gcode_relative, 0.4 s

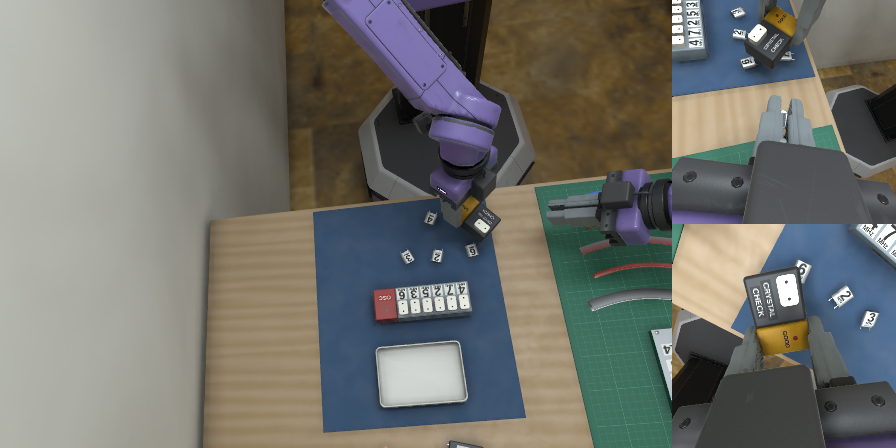R 517 -108 851, 10 4 -99, 62 -78 3, 44. L 564 22 872, -34 -74 -57, -91 42 0, 8. Camera 887 -254 1680, -42 -6 -91, 14 98 -13

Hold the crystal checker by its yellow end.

T1 G91 G1 X-2.7 Y32.7 Z-14.0 A0.0 B1.2 C15.9 S34.3
T2 G91 G1 X-0.3 Y-1.0 Z-0.2 A0.0 B0.0 C0.0 S0.0
